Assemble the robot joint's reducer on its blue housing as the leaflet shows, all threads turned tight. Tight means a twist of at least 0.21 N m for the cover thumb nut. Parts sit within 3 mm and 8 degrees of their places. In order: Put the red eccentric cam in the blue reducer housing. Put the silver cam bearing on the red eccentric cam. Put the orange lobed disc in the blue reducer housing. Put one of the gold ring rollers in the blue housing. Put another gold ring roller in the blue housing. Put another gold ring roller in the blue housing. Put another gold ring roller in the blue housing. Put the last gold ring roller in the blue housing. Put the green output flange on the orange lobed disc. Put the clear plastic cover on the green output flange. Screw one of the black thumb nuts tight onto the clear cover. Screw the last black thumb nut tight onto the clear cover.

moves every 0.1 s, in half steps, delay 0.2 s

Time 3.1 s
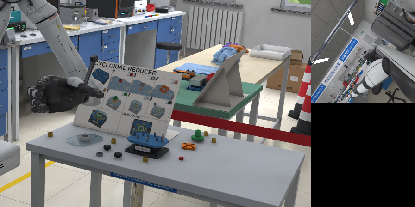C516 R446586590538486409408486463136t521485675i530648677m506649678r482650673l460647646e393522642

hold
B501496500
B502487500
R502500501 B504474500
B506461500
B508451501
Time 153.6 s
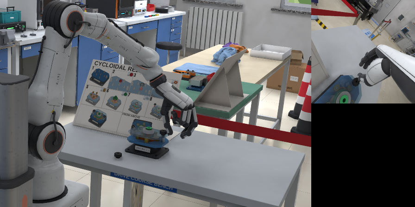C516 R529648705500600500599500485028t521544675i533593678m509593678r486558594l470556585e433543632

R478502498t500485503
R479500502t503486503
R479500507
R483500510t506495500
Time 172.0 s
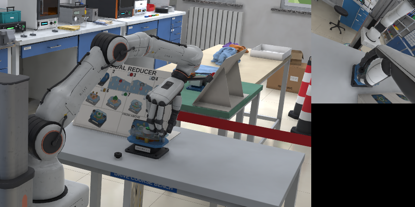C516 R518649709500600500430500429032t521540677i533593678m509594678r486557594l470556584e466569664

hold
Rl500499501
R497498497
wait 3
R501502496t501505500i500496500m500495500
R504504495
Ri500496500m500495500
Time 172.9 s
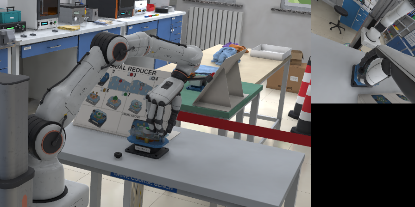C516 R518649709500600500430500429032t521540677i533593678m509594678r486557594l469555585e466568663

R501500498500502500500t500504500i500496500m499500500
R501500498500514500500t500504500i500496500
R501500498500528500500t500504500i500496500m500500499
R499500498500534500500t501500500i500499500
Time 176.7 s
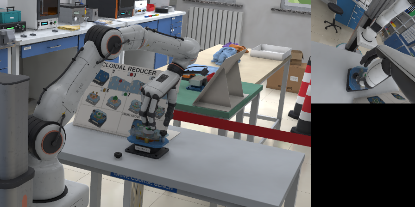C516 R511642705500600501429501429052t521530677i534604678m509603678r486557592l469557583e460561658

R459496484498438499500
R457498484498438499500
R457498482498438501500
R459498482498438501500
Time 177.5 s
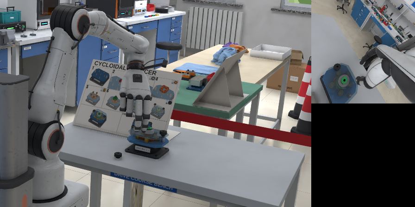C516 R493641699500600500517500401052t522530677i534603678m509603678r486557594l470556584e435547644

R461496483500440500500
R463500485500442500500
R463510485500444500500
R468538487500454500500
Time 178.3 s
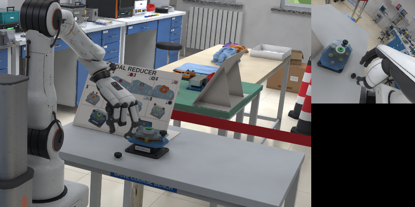C516 R477649693500600499585499448052t522530677i534603678m509603678r486557594l470556584e421541617

R501536498502500501500
R501516498
hold
hold
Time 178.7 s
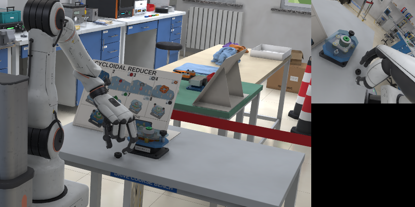C516 R476662693500600500588500452052t522530677i534603678m509603678r486557594l470556584e422541621

hold
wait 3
R502500499
hold
hold
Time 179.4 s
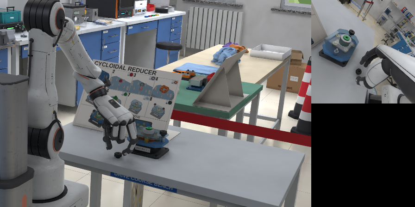C516 R476663693500600500588500452052t522530677i534603678m509603678r486557594l470556584e422541621

hold
R502512501t500505500i500494500m500496500
R502524501
R502526501i500493499m500496500
R500518500t500504500i500494499m500496500
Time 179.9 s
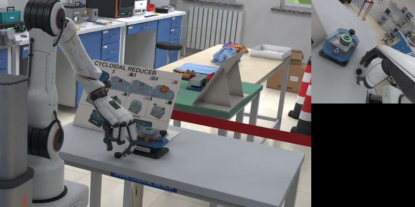C516 R477665693500600500588500452047t522532677i534600678m509601678r486557594l470556584e422542622

R501508498t500504500i500494500m500496500
R501502498500500500500m500496500
Rt500504500i500496500m500496500
Rt500505500i500495500m500496500
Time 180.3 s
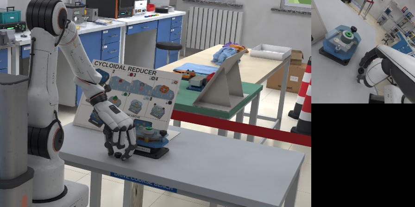C516 R477668693500600500588500452037t522536677i534593678m509596678r486557594l470556584e423542625

Ri500495500m500496500
Rt500506500i500495500m500496500
R501502498t500506500i500495500m500496500
Rt500506500i500495500m500496500
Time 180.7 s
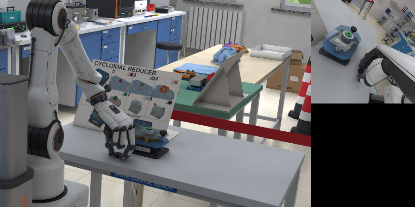C516 R477668693500600500588500452029t522539677i534587678m509591678r486557594l470556584e423542625

Rt500503499i500497500m500496500
Rt500502499i500500499m500496500
Rm500495500
Rm500495500
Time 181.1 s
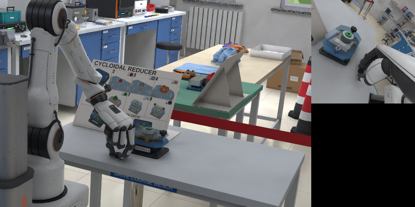C516 R477668693500600500588500452022t521541677i534584679m509586678r486557594l470556584e423542625

R501496498m500499500
R500470500t500509498i499497499m500498498r500500499l500500499
R501436502500496500500t501515496i498494498m500496497r500500496l500500496
R503406505500484500500t501516496m500494497l501501496
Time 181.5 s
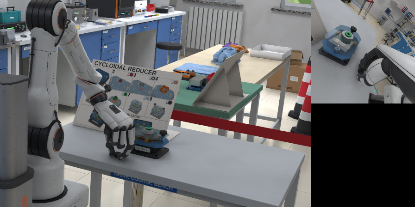C516 R477668693500600500588500452021t522541677i534585678m509583678r486557594l470556584e423542625

R505394510500472500500t501516496i499492498m500493497r500500496l501501496
R508422517500456500500t501517496i499491498m500492497r500500496l501501496
R512462522499444502500t501517495i498490497r500500496
R514486525500438500500r500501496l500501497
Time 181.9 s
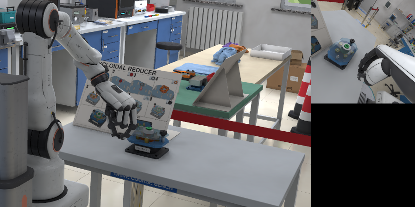C516 R478647695500600500594500466018t522544676i534585678m509584677r486557589l470557580e419542612

R512494524500436500500r500501496l500501497
R512496524502434501500
R512496522502436499500r500501496l500501497
R510496522504440499500
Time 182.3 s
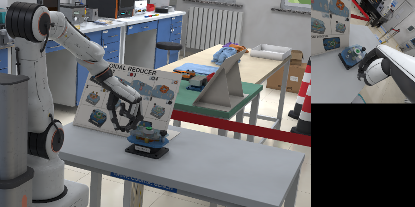C516 R480644699499600499600501507018t521544676i534584678m509583677r486558585l469558576e415543602

R510498522504442501500
R511498520504450501500r499502498l500501499
R510496517504456499500
R508496515504460499500
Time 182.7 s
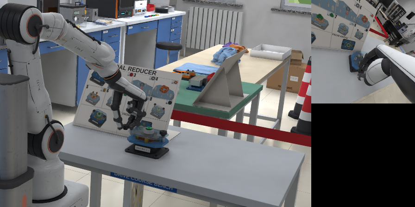C516 R482644705499600498583502555018t521544676i534584678m509583677r486559581l469559573e411544599

R508498515504462501500
R508498515502464501500
R508498515502464501500
R506498514504464501500
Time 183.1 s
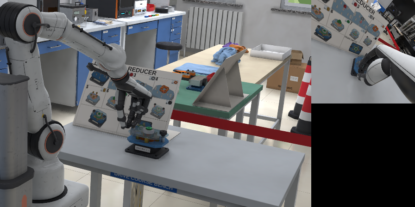C516 R484644708500600498563501578018t521544676i534584678m509583677r485560580l469560573e409544602

R508498515504462501500
R508496515502460501500
R508498517502458501500
R509498519503454503500
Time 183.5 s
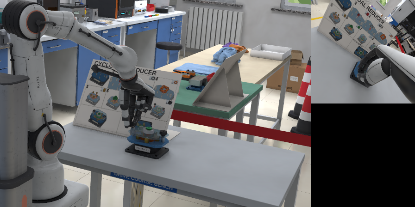C516 R486643711500600499542501591018t521544676i534584678m509583677r485560580l469560573e412542608

R512498522503448503500
R512498522501446502500
R511498520501448502500
R510500517501456502500
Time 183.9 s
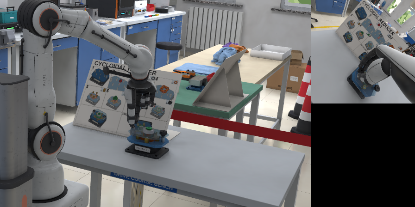C516 R488643716501600499501501600018t521544676i534584678m509583677r485560580l469560573e420541617

R508504515501462502500
R505512510501472502500
R503518505499484502500
R501518502499490502500
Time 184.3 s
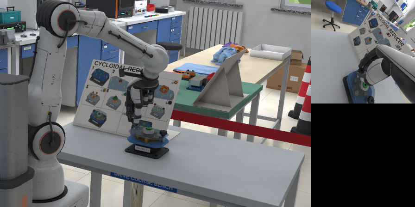C516 R490643720501600500469500595018t521544676i534584678m509583677r485560580l469560573e431542626

hold
hold
hold
hold
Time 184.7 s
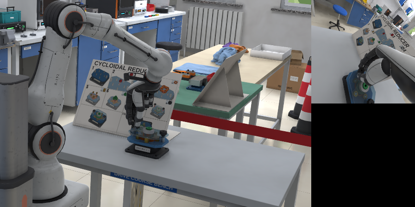C516 R490646721500600499463500593018t521544676i534584678m509583677r485560580l469560573e435543630

hold
R500502500
R499504502
R499504502
R500504500
